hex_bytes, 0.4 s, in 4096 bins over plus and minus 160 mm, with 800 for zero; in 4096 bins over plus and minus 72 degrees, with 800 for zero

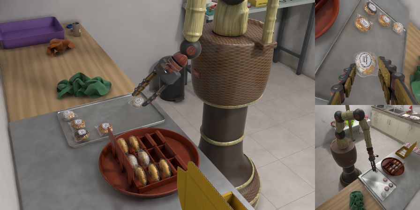R -69 681 1149, -69 72 -9, -63 -53 57, 44. Base. Camera 778, -1 53 85, 100 1 0

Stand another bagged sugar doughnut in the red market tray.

C454F379884D9042CEAAC800800800
